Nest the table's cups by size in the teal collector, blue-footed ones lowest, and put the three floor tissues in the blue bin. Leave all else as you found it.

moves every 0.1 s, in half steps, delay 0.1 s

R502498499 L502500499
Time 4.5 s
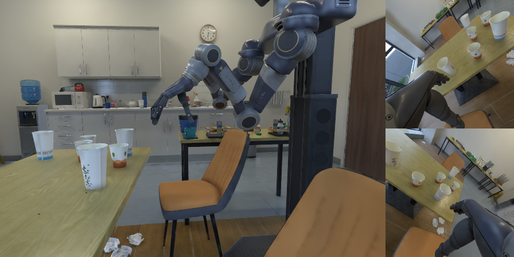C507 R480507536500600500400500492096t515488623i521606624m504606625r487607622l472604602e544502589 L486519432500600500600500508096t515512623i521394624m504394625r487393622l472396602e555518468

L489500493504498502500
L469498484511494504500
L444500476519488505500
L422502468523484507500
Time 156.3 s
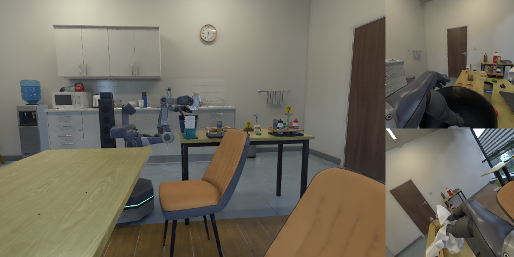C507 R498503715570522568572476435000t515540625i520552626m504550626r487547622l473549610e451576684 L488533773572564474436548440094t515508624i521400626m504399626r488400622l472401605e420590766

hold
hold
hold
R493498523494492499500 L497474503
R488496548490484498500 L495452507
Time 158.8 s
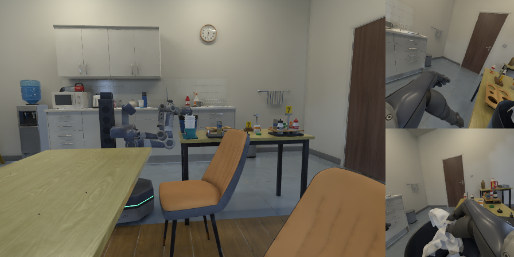C507 R491533767527554580589455500000t515540625i520552626m504550626r487547622l473549610e451591699 L475541819575558468450519415093t515508624i521400626m504399625r488398622l472399604e423588782

L499498498
hold
hold
L499500498
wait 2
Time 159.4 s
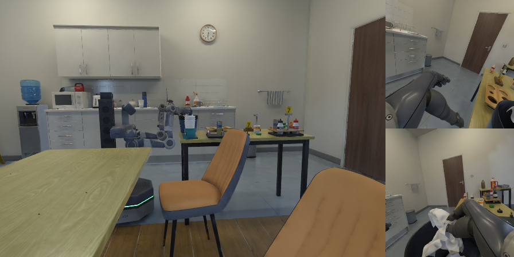C507 R491533767527554580589455500000t515540625i520552626m504550626r487547622l473549610e451591699 L475541819575558468450519415093t515508624i521400626m504399625r488398622l472399604e423588782

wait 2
Rt503526489i500487495m501496497r500505501l498504501
Rt501498500i502511502m500518502r498521504l495518503
Rt500464502i501535503m500541502r499546502l496540500
Rt501455500i500547500m500544501r499543500l501544495
Rt500455497i500541497r501533496l504532493
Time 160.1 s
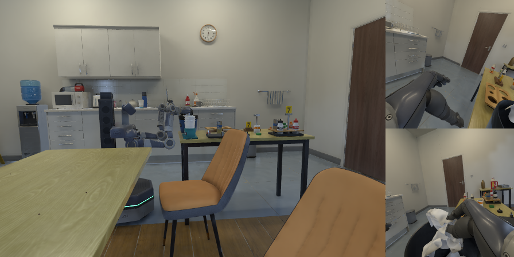C507 R491533767527554580589455500033t515525628i521570629m504576629r485578626l467576612e451591699 L475541819575558468450519415093t515508624i521400626m504399625r488398622l472399604e423588782

Rt500477496m500516497r502515496
Rt500491498m500508498r502507498l502507497
Rr501503499
hold
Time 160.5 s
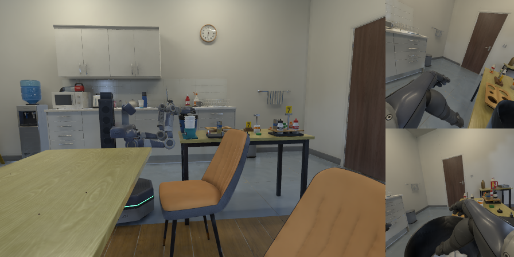C507 R491533767527554580589455500094t515492624i521601625m504601626r488601622l472600605e451591699 L475541819575558468450519415093t515508624i521400626m504399625r488398622l472399604e423588782

hold
hold
hold
R497480500
